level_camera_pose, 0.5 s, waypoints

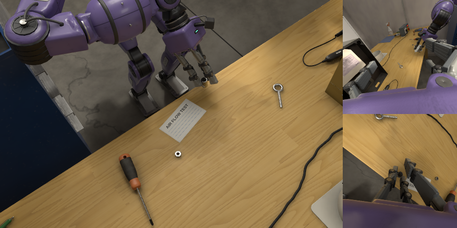R 20 770 585, 39 81 -44, -45 -25 -86, 14. L 274 557 820, -42 20 -88, -89 11 45, 128. Camera 841, -9 85 52, 99 10 0
R505692396539581456455475414014 L569639455458520412411511545128

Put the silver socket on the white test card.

R489693377534581451446474420009
